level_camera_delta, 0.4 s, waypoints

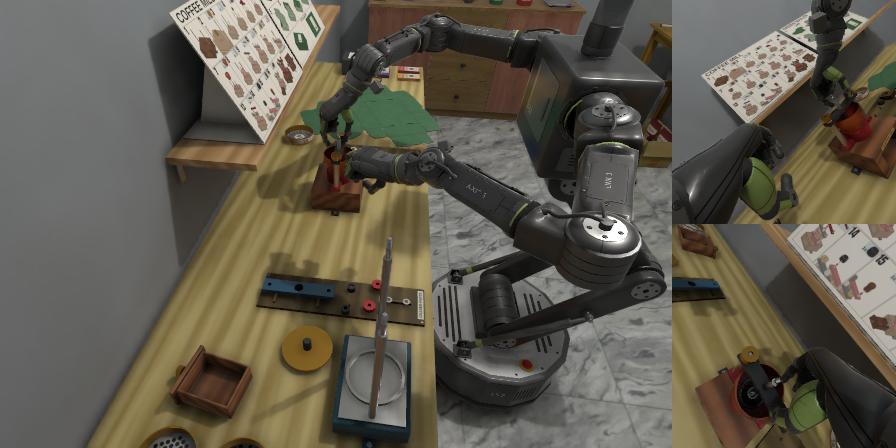R 1 576 1010, 6 100 0, -96 6 -29, 21, tips 15 22 124, 15 73 126, 7 44 74, -10 40 66, -21 39 59. L 47 543 765, -40 87 30, 70 50 -52, 12, tips 17 -27 106, 18 -66 108, 6 -44 74, -10 -40 66, -22 -39 60. Base. Camera 760, 0 66 75, 100 0 0

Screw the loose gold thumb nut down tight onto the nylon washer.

R515499533501501500501t501500500i501500500m500500500r500500500l501500499 L501499501500499500499t501500500i500500500m500500499r500500500l501500499 B500500500
